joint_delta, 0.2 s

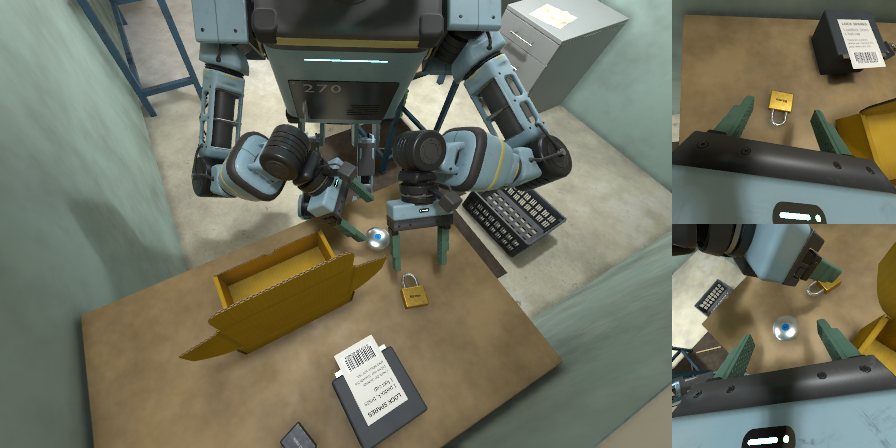R joints 70 13 -40 120 -121 90 -6, 444 40 108, 16 70 -70, 97 -22 1, 88. L joints 91 33 -65 124 -151 106 78, 538 147 100, 69 11 -72, 16 -99 0, 80. Torso joints 393. Base. Camera 762 -27 638, -49 2 -87, 0 100 2

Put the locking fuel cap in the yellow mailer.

R491499492495490489494500 L500500501500500500499500
